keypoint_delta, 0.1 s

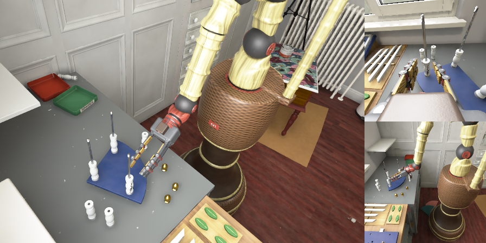R -45 723 497, -51 45 -73, -81 4 59, 46. Base. Camera 1628, 10 70 71, 99 -14 0

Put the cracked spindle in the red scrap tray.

R510504495487515512493512520 B500500500
